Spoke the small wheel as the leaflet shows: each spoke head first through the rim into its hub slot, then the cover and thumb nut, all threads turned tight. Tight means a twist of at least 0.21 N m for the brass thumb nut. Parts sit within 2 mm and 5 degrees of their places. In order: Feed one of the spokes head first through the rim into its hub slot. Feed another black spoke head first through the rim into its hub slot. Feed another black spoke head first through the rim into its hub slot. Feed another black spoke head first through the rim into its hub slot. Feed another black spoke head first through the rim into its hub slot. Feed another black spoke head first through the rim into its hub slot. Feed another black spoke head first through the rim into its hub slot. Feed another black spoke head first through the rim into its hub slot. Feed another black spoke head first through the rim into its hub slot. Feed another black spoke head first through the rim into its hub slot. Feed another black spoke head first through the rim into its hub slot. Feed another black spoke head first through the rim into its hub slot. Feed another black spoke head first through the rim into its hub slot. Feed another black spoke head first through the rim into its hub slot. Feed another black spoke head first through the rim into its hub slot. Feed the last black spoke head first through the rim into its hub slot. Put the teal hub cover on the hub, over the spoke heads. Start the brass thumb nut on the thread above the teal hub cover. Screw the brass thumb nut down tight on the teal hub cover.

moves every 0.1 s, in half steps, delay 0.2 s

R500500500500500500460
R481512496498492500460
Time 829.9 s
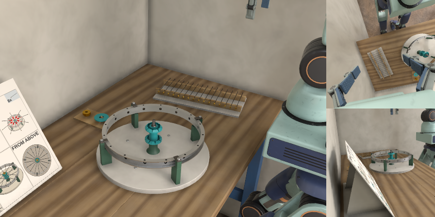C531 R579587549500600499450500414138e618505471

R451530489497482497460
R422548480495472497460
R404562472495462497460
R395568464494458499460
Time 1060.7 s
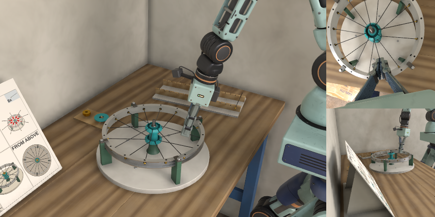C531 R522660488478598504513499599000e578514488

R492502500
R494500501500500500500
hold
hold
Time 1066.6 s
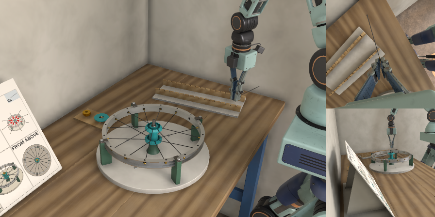C531 R572663552505600503552500414005e587519507

R492478492511586498500
R490478491511584498500
R490478491512586501500
R492480492512582501500
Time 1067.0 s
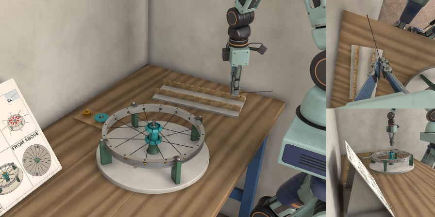C531 R570658551508599506497506400005e582517500

R492480492514584501500
R490482491516586502500
R490482491516584504500
R492484492518582504500e469504458
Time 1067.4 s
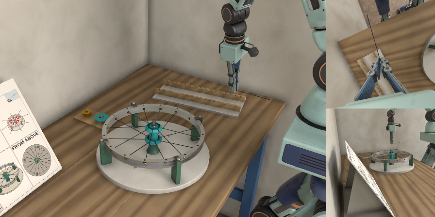C531 R568653549513599509437515424005e577516491

R491484494518582504500e467506458
R489484493517582506500e469508458
R490486491519584506500e467510456
R489488487521584507500
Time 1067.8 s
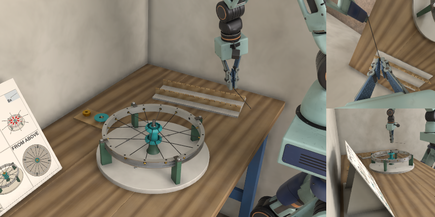C531 R565649547518598513403519487005e569517479

R486488478523582507500
R484490472523580507500
R478502462519574506500
R473516457517564506500
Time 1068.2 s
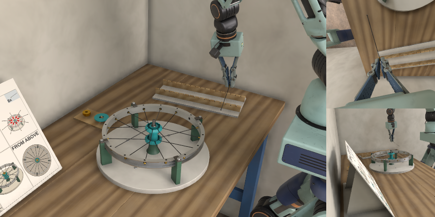C531 R563646543521596516414511549005e562520467

R478524468512536503500
R486524480504516501500
R492516492
R496504499500500502500
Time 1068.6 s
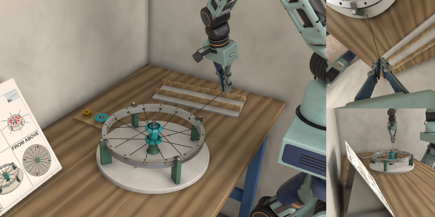C531 R558649536525595518439501579005e554526459

hold
hold
hold
hold
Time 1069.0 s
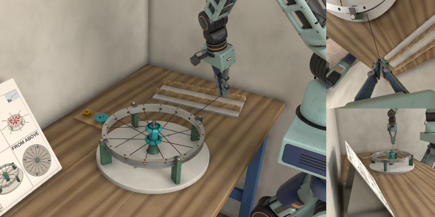C531 R557651535525595518440501580005e554525459

hold
R500500502
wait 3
R495502495
R488506491
R484506488
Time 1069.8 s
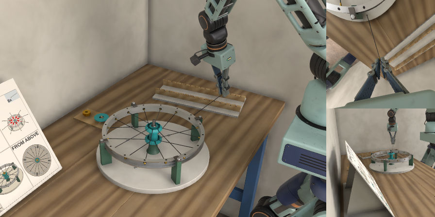C531 R557651535525595518439501580005e554526459

R484506488
R486506489
R488506491
R493504494
